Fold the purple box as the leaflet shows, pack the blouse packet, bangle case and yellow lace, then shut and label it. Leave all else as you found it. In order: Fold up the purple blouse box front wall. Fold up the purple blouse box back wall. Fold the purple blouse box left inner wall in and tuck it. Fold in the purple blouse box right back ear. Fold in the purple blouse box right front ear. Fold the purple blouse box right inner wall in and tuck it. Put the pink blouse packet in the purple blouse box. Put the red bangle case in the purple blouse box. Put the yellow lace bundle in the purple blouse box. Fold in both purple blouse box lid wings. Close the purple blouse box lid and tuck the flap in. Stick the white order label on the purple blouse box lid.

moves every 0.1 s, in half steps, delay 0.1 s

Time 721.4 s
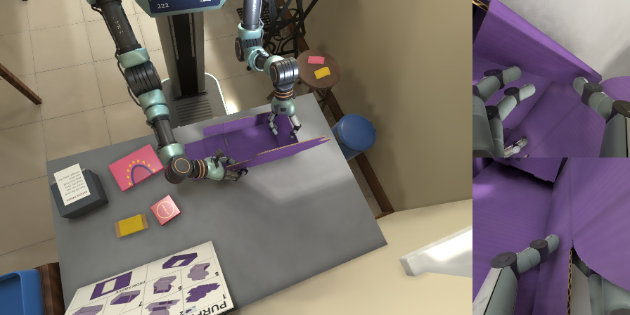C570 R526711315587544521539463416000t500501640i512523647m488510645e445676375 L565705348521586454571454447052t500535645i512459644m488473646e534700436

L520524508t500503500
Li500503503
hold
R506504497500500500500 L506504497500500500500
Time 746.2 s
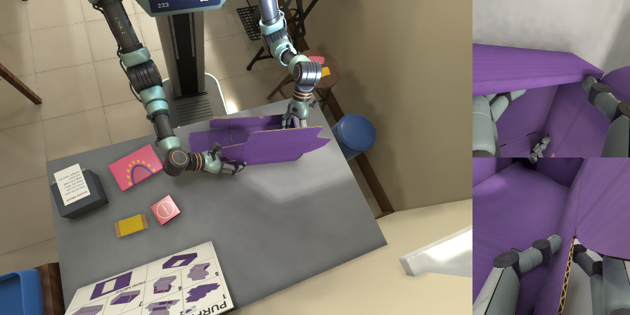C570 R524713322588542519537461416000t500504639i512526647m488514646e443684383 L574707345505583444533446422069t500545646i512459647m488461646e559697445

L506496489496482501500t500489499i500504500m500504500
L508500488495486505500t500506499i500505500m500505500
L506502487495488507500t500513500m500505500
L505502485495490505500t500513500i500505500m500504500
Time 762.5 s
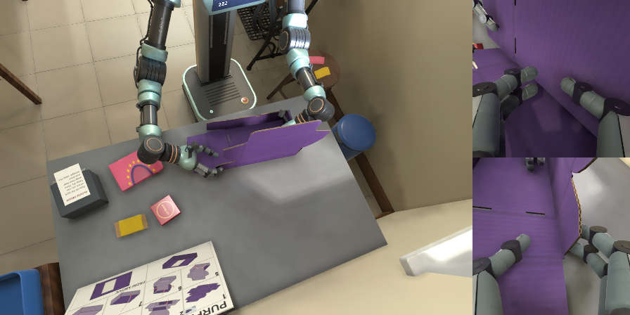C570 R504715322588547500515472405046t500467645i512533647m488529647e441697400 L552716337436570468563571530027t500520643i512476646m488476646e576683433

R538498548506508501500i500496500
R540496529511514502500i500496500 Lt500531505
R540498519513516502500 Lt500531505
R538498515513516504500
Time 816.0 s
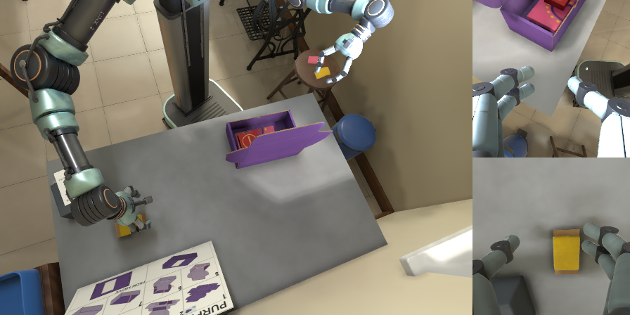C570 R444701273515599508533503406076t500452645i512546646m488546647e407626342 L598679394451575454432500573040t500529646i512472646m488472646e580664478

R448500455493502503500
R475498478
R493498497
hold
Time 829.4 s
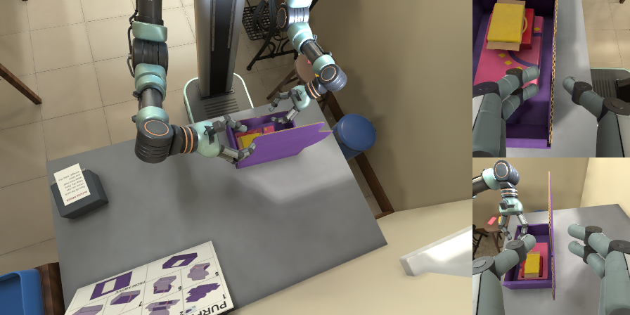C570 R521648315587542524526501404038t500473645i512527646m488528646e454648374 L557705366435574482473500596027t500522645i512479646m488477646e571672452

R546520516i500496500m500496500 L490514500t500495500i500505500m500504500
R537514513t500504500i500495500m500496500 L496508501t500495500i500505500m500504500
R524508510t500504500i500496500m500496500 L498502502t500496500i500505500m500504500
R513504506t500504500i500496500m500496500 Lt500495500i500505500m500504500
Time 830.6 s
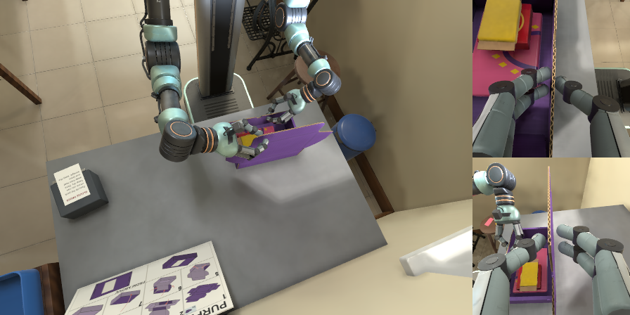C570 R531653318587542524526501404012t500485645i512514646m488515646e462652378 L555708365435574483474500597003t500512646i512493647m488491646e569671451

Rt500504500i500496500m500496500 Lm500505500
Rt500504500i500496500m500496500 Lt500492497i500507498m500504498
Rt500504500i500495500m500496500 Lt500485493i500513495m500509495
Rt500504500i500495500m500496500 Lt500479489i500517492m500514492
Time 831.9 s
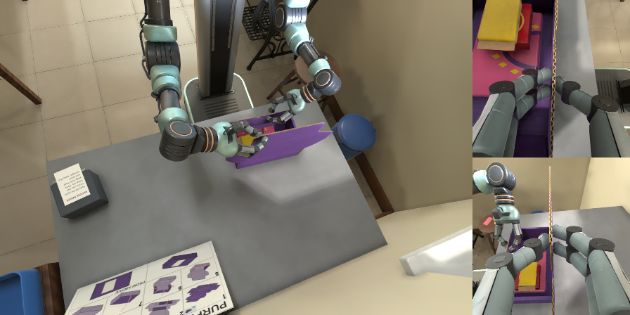C570 R531653318588542523527496404000t500493645i512507646m488507646e461653379 L555709365435574483474500597000t500509644i512495646m488494645e569671452

R487516547409478473500i500482491m500488494
R488526541404476476500
R492536532404478480500i500478490
R494544524404478486500t500518490i500476489m500490496
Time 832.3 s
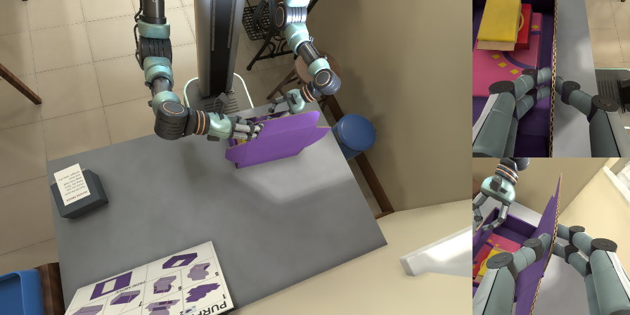C570 R529655327593534512533436430000t500493645i512511647m488505645e453662392 L555709366435574482474500597000t500509644i512495646m488494645e569671451

R497548515404480490500
R498548509403482492500
R500546502402486497500
R501544496402492499500i500479490m500488495
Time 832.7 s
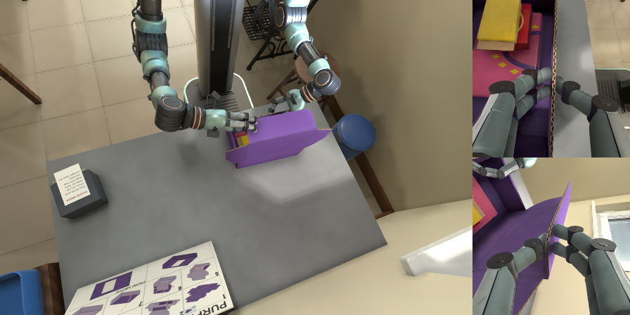C570 R528664331595530502530405496000t500493645i512509647m488507645e449667403 L555709366435574482474500597000t500509644i512495646m488494645e569671451

R504542491400496499500
R506538487404498500500
R506534480413502501500
R508530478416506500500 Li500517492m500512494
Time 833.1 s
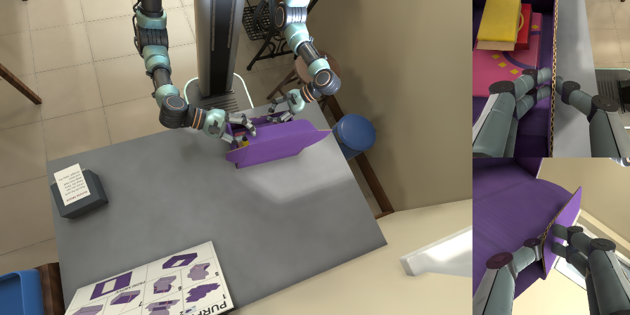C570 R528671329596523486527426562000t500491646i512509647m488506645e448670412 L555709366435574482474500597000t500509644i512495646m488494645e569671451

R508524478421510501500
R505516483444510503500t500522488i500480490m500490496
R500502500501502504500
R497492515550494507500t500522488i500480490
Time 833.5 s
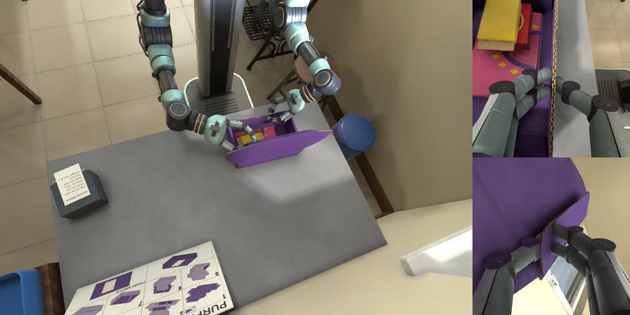C570 R530675324596509472529466589001t500490646i512509647m488506645e451671417 L555709366435574482474500597000t500509644i512495646m488494645e569671451

R494484520573494508500t500511495i500490496m500495498
R494478522583496508500t500499500i500501500m500499500
R496472519589498507500t500497500i500503500m500501500 L500506502t500488495i500512495m500508497
R497468515591502505500t500496500i500504500m500503500 L500500502t500497499i500503499m500502499
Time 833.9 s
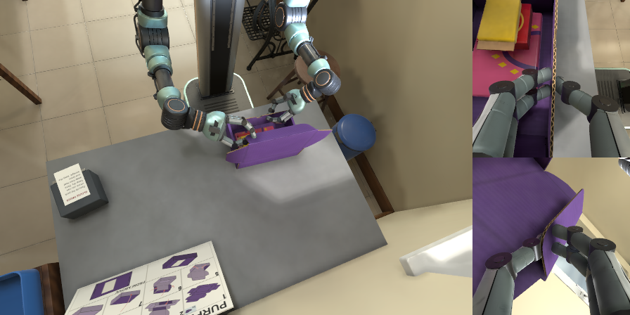C570 R529672328596522485526428565001t500490646i512509647m488507645e448670412 L555709366435574482474500597000t500509644i512495646m488494645e569671451

R498464509590506503500t500496500i500505500m500504500 L500496502t500501500i500499500m500499500
R499462504590508503500t500492500i500509500m500510500 Lt500502500i500498500m500498500
R498466502580508505500t500485500i500516500m500521501 Lt500503500i500497500m500497500
R500478502547506503500t500486500m500518501 Lt500505500i500493500m500493500
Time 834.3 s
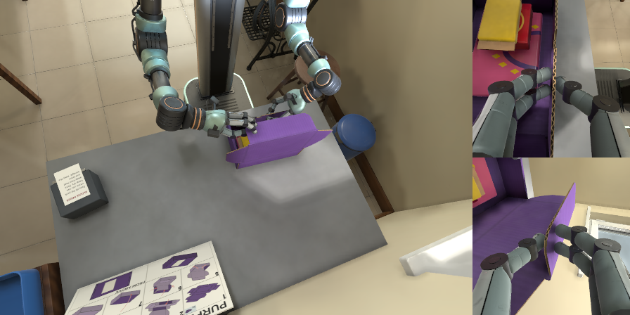C570 R528665331595530501530405505011t500485646i512514647m488512645e448667404 L555708365435574483474500597001t500511645i512493646m488493646e569671451

Rm500511501 Lt500515500i500483500m500485500
Lt500516500i500481500m500482500
Lt500512500
Lm500491500
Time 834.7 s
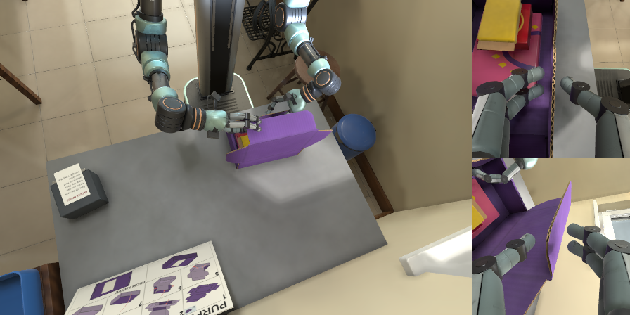C570 R528663331595531504531406484039t500471646i512527647m488528646e449666401 L555708366435574483474500597026t500523645i512480646m488481646e569671451

Lm500496500
R494498501 L501494504m500498500
R471498496 L507474505m500499500
R449498490 L513456506
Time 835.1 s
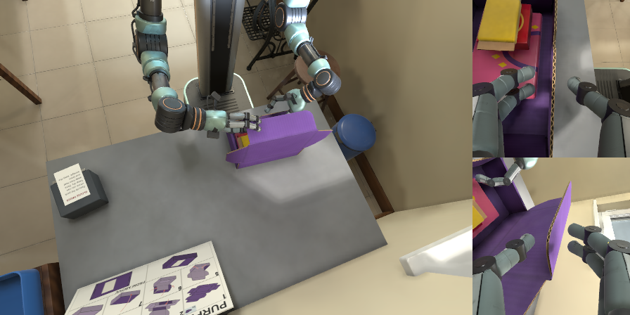C570 R527663331595531504531406484040t500471646i512528647m488528647e448666401 L555708366435574483474500597039t500529645i512473646m488472646e569671451

R438498486 L515448505
R444498484505502503500 L523446504500498498500
R469498477521514516500 L551444488499496494500
R493498473538526529500 L581444474500494490500
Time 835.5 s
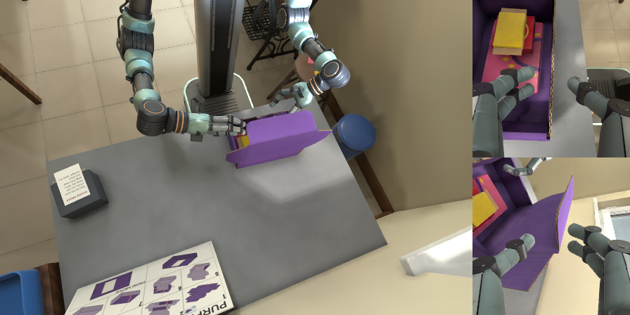C570 R515663327595532504532407482040t500471646i512528647m488528647e438662399 L558698366436575482473500596039t500529645i512472646m488472646e572671451

R503498473545530534500 L596446469500492490500
R503500475545530534500 L596452469500492490500
R498502478545532534500 L594448467500494488500
R494504479545534534500 L591446466500494488500
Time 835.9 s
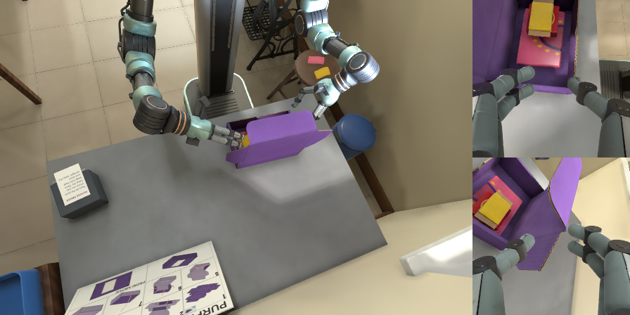C570 R514664321585553499545427448040t500471646i512528647m488528647e442660393 L578686360443580479468502595039t500529645i512472646m488472646e590668443

R492506481545534534500 L586444461500492490500
R493504485545534534500 L577444454500494492500
R493504487543534534500 L551444439500500492500
R493504487541534533500 L521446429499506494500
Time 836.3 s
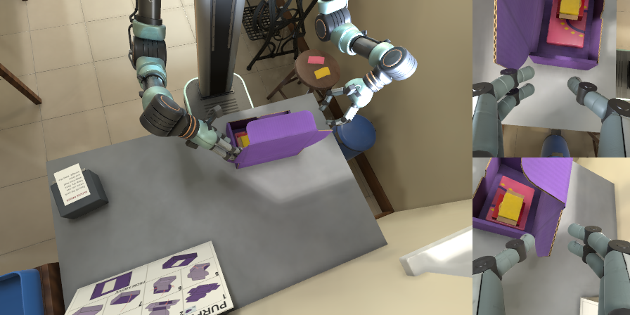C570 R512666316568573501542462417040t500471646i512528647m488528647e452657385 L597675351450584477464505593039t500529645i512472646m488472646e604659433

R492502491534528528500 L482464438499512496500
R493500495527522521500 L461480459502514498500
R496498501512512512500 L468492482
hold
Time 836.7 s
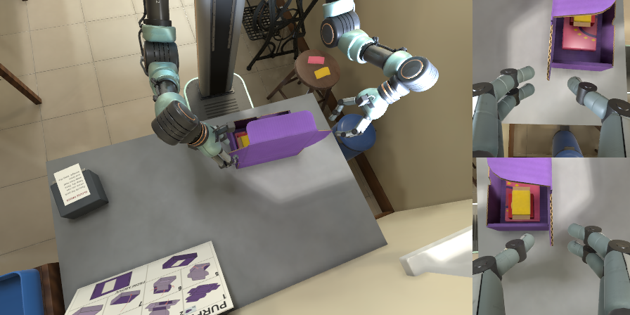C570 R511667314552585509527494404040t500471646i512528647m488528647e461652378 L596667337451585482472505596040t500529645i512472646m488472646e601649417

R501496504500500500500
hold
hold
hold
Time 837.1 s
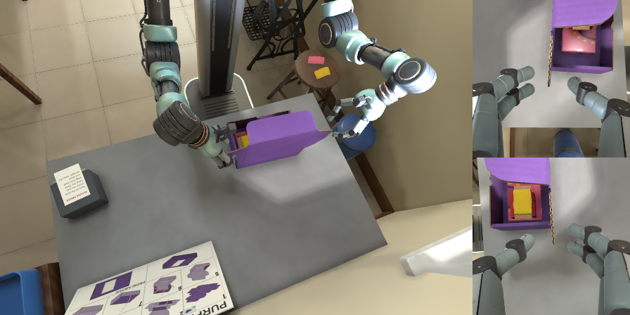C570 R511667314551585510525496403040t500471646i512528647m488528647e462652377 L595667337451585482472505596040t500529645i512472646m488472646e599649416

hold
hold
R498498502
R498498502
hold
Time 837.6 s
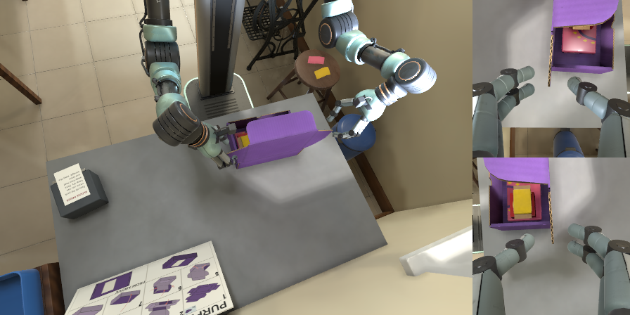C570 R511667314551585510525496403040t500471646i512528647m488528647e462652377 L595667337451585482472505596040t500529645i512472646m488472646e599649416

hold
R515524503500496500500t500505499i500495499m500495500 L484524493504500501500t500496500i500504500m500504500
R529550504500492502500t500506499i500494499 L469550486508500500500
R529552504t500506500i500494500m500495500 L467550488t500496500
R521534504t500505500i500495500m500495500 L478534494t500496501i500504501m500503501
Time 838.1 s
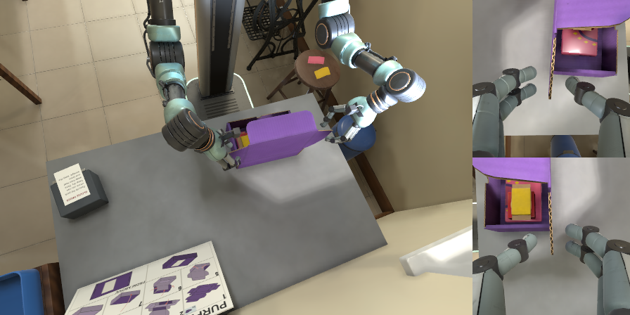C570 R515674314550586512529497404032t500475645i512524646m488524647e465652379 L590674335451586485472501596033t500525645i512475646m488475646e596650415

R513520506t500505500i500496500m500495500 L485520499t500496501i500504501m500503501
R507512507t500505500i500495500m500495500 L490512502t500495500i500504500m500504500
Rt500505500i500495500m500495500 Lt500494500i500506500m500505500
R500500502t500505500i500495500m500495500 Lt500494500i500506500m500505500
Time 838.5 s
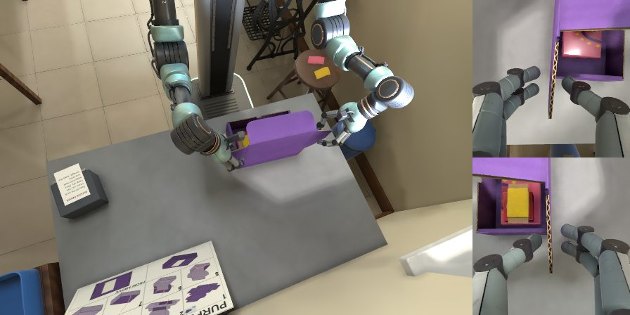C570 R517679315550586512529496404021t500481645i512519647m488519647e468654381 L588678334451586485472501596025t500521646i512479647m488478647e593651415

Rt500505500i500495500m500495500 Lt500494500i500505500m500505500
Rt500505500i500495500m500495500 Lt500494500i500506500m500505500
Rt500505500i500495500m500495500 Lt500494500i500506500m500505500
Rt500505500i500495500m500495500 Lt500494500i500506500m500505500
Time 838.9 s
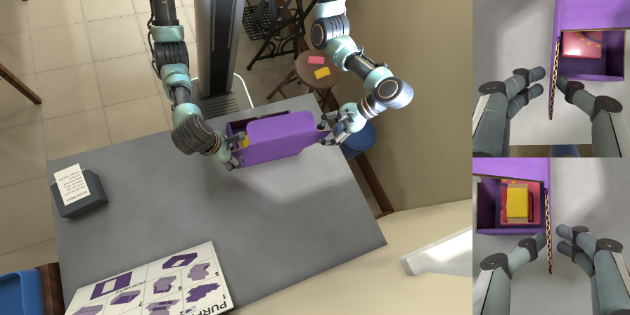C570 R517679315550586512529497404009t500487645i512513647m488513647e468654381 L588679334451586485472501596012t500514646i512486647m488484647e593651416

Rt500505500i500495500m500495500 Lt500494500i500506500m500505500
Rt500505500i500495500m500495500 Lt500494500i500506500m500505500
Rt500505500i500495500m500495500 Li500506500m500505500
Rt500503499i500497499m500498499 Lt500500499i500501499m500505500
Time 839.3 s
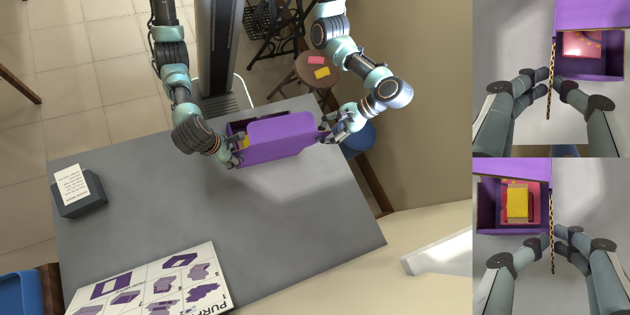C570 R517679315550586512529496404000t500491646i512509647m488509647e468654381 L588678334451586485472501596001t500508646i512491648m488489647e593651416

R499498504502504500500t500508496i500493497m500494497 L498500502500496502500t500497499i500503499m500501500
R498498513506526499500t500514492i500489494m500490494 L496500511501474504500t500491496i500507497m500504498
R496498521508552498500t500516491i500488494m500488494 L492500522503448506500t500484493i500511495m500508496
R498498533511574492500i500487494m500487494 L485500529502428512500t500482491i500514494m500513494
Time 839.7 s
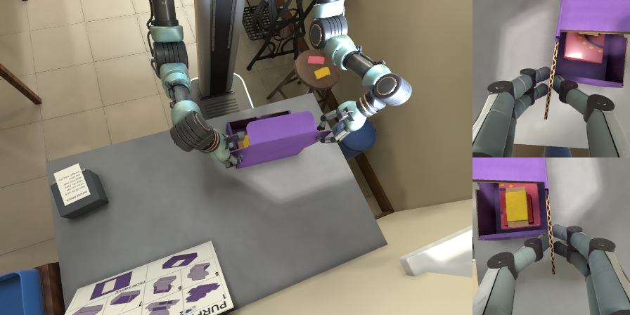C570 R517679316552585507515499401000t500493645i512507646m488508646e467655382 L587679335452585479459500591000t500507646i512492647m488490647e593653418

R501500538511586484500i500488495m500486494 L482500532502418520500m500514493
R507500537513588475500i500489495m500485494 L475502529500416531500m500516493
R517502533516586466500 L470504522497418537500t500485492
R524502528516580458500 L468504512494424544500
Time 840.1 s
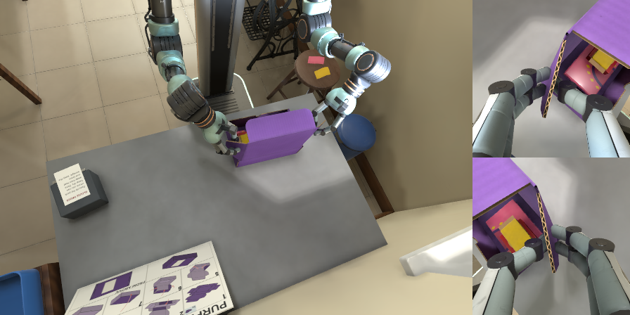C570 R517679322558579479455511412000t500493645i512507646m488510647e461666400 L584679340459578452416488552000t500505645i512493647m488489647e588665435

R527502523519578451500 L465504507493426550500
R529502515533574451500 L467504498505430558500
R529502511541566451500 L469504496514436562500i500514493m500514495
R519512525512540457500 L472514512490460541500
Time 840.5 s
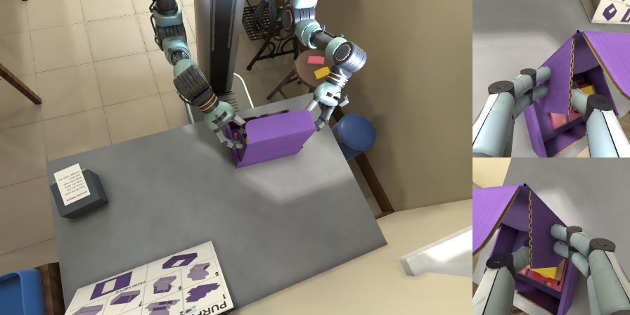C570 R522679326563565457423545455001t500491646i512508646m488511647e462672419 L578679341466564432411454502001t500508647i512492647m488488646e577671450

R508526543472512469500 L472526534460488512500t500481490m500517494
R500534553451498477500 L474534546448502496500
R501536545448494482500 L479538541447506492500
R502534530455494488500 L485536527455506488500
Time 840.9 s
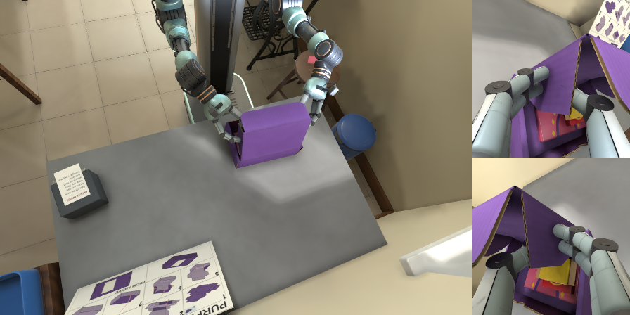C570 R521683334567541438427548452005t500491646i512511647m488516649e461672442 L575683348472541413413452506004t500507646i512489648m488482648e568673469

R501528518462492493500 L489532516463508487500
R501526514463490497500 L491530514467510486500
R501524514462490501500 L494528513470510481500
R498520513463490507500i500484494m500479492 L496524511471508475500
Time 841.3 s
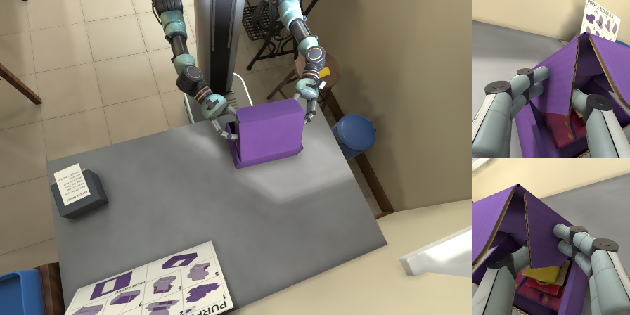C570 R520689338569520431429532438003t500493645i512511647m488516649e457670454 L574688352473519406407468520003t500506646i512489647m488483648e566671482

R498518511462490512500 L498522511472508473500
R499512506469494508500 L500516508479508478500
R500506502482496503500 L499510504488506488500i500518493m500516494
Rm500484494
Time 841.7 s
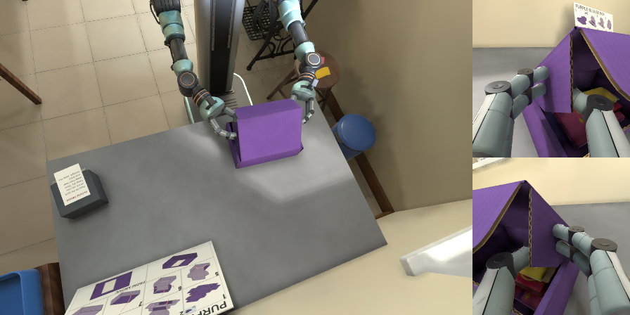C570 R519692340570508429429512431001t500492645i512510647m488512648e455670455 L574691354473508404404488526001t500507646i512489647m488487648e567671485

Lt500483491m500514495
L498502502500504500500
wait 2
R502502500t500508496i500492497m500492497 Lt500486493i500515494m500511496
R502504500t500499500i500499500m500499500 Lt500488494i500513495m500509496
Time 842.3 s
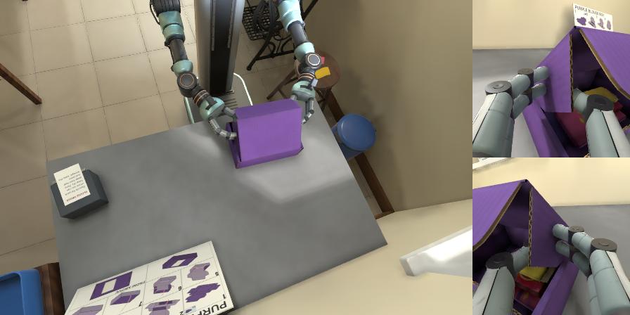C570 R519692340570508430429511430001t500492645i512510647m488512648e455670455 L574692354473508404404489526002t500507646i512489648m488487648e567671485

Rt500499500i500502500m500502500 Lt500489495i500512496m500508497
Rt500498500i500503500m500503500 Lt500490495m500507497
R502502500t500497500i500504500m500504500 Lt500491496i500511496m500507498
R501502504t500492500i500508500m500507500 Lm500506498
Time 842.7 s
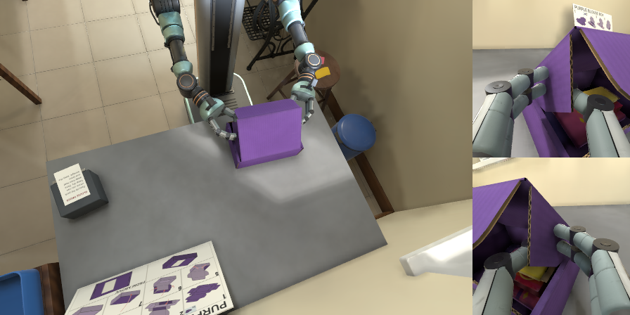C570 R519693340571507430430511430006t500490645i512512647m488515648e455670454 L574692354473507404404489526002t500507646i512489648m488487648e567671485

R499504515t500484500i500517499m500515498 Lt500491496i500510496
R495506527t500485500i500514499m500513498
R489508539i500509500m500507499 Lt500492497i500509497
R484508544 Lm500505499
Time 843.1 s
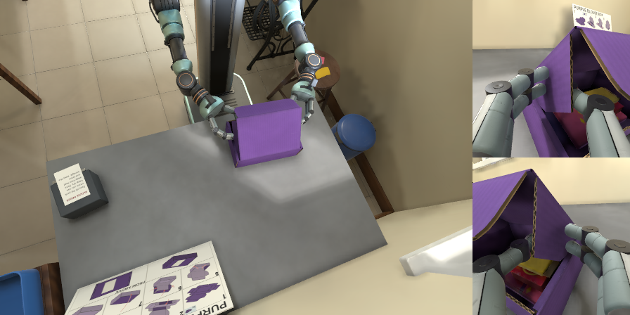C570 R518694344571507430430511429034t500475646i512526646m488527646e454669457 L574692354473507404404489527002t500507646i512490647m488487648e567671485

R476508543m500499500
R465506541
R449500532i500499500 L500502500
R434492517
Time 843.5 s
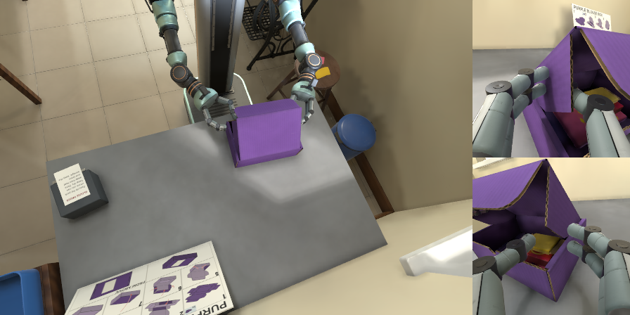C570 R512696353571508430430511429038t500472645i512527647m488527646e449666464 L574692354472507404404488527003t500508646i512490648m488487648e567671484

R425478500
R430466487500498502500t500496500i500504500m500504500
R462462485502488508500t500489500i500511500m500511500
R500456488503474516500m500510500
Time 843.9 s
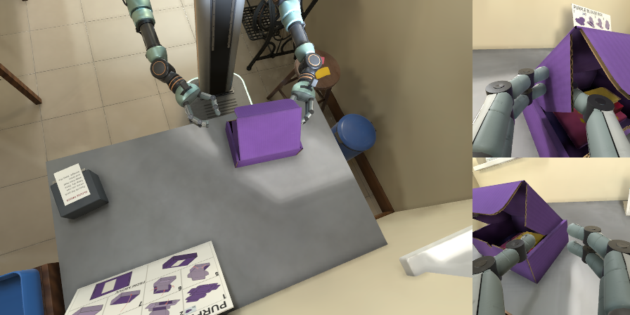C570 R497691352573509432432510428040t500471645i512528647m488529646e428660462 L574692354472507404404489527003t500508646i512490648m488487648e567671484

R522448488502468520500
R534440485502464522500
R549434480501458526500
R558436474500456533500
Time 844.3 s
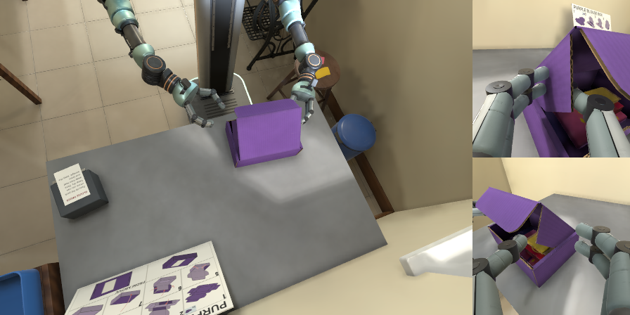C570 R503679350586522454452502412058t500462645i512537647m488537646e414657448 L574692354472507404404489527003t500508646i512490648m488487648e567671484

R554450473501460536500
R550464474501462536500
R550478482501462535500
R551484490501460535500
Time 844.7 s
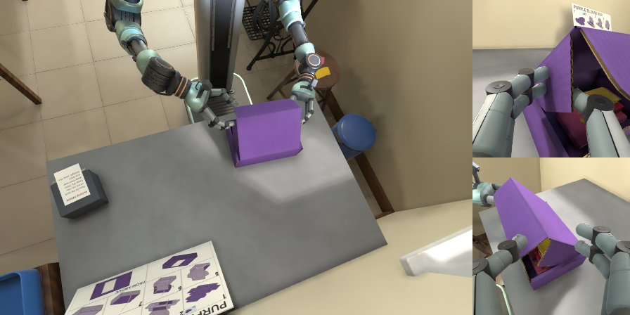C570 R514670345587545480481493402058t500462645i512537647m488537646e424664426 L574692354472507404404489527002t500508646i512490648m488487648e567671484

R555492501503458536500
R560500513507456537500
R553504520510462533500
R539506523511472526500
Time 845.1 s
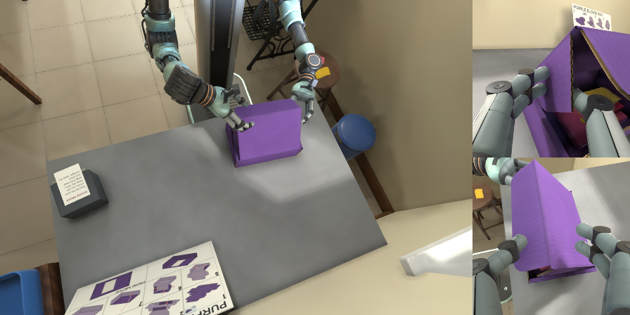C570 R526670346574567507514495401058t500462645i512537647m488537646e456669408 L574692354472507404404489527002t500508646i512490648m488487648e567671484

R520504517507484517500
hold
hold
R498500502
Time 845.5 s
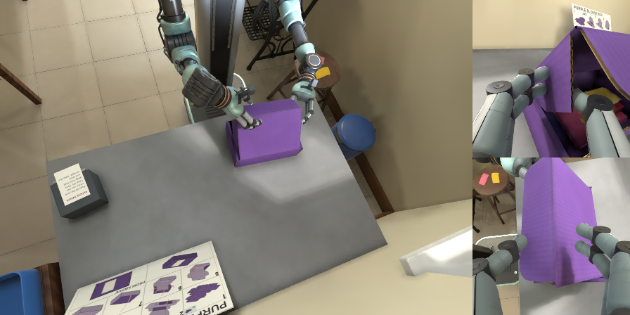C570 R530671348566573517524502403058t500462645i512537647m488537646e472667404 L574692354472507404404489527002t500508647i512490648m488487648e567671484

Rt500501500i500499500m500499500 Lt500493497i500506498m500503499
R500508500496502501500 L498504502t500498499i500502499m500501500
R500518500494502501500 L498506502t500501500i500499500m500499500
R502522500494500499500 L500506502t500502500i500498500m500498500
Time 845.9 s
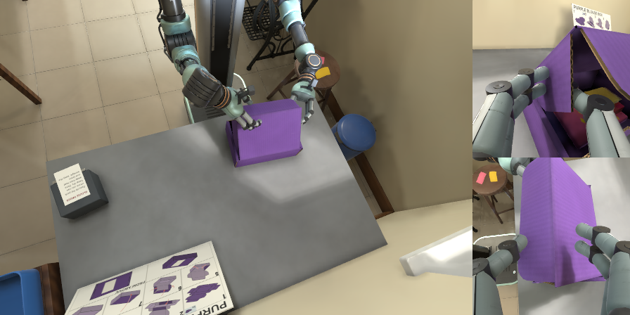C570 R530672348566574516523500403057t500462645i512537647m488537646e472667405 L574692354472507404404489527003t500508647i512490648m488487648e567671484

R502520498494500499500 L500504500t500503500i500497500m500497500
R500512500 Lt500504500i500496500m500496500
R498504502498500500500 L498498502t500513499i500489499m500489499
L495502515t500517499i500484499m500486499
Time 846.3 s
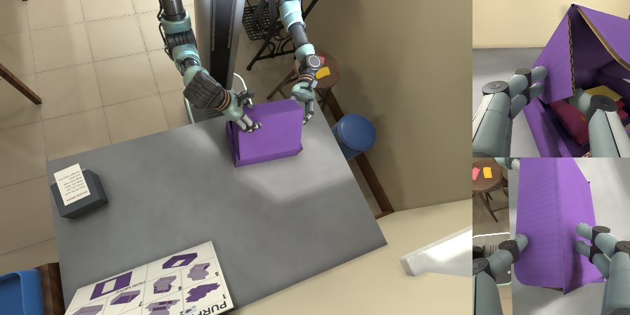C570 R531676348566574513523497403057t500462645i512537647m488537646e472668408 L574693354472507404404489527011t500512647i512486648m488483648e568671484

L491506528t500514499i500488499m500491499
L491508538m500496499
L494508544i500499500
L500508551
